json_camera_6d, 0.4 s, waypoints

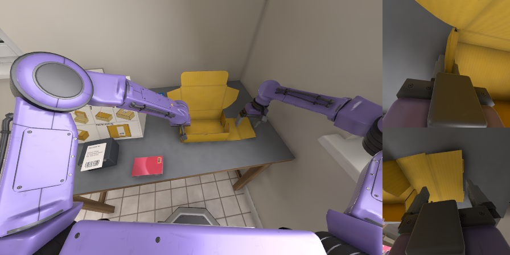R 294 -20 684, -12 62 78, 99 3 13, 93. L -54 -10 704, -2 24 97, 100 -4 3, 13. Base. Camera 565, 0 -62 -78
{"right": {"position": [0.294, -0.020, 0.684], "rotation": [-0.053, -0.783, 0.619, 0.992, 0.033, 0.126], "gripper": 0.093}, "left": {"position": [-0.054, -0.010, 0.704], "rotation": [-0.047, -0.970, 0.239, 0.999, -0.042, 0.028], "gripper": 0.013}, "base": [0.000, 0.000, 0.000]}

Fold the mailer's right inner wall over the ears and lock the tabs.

{"right": {"position": [0.294, -0.018, 0.693], "rotation": [-0.053, -0.782, 0.621, 0.992, 0.032, 0.124], "gripper": 0.093}, "left": {"position": [-0.055, -0.007, 0.715], "rotation": [-0.047, -0.975, 0.216, 0.999, -0.042, 0.029], "gripper": 0.004}, "base": [0.000, 0.000, 0.000]}
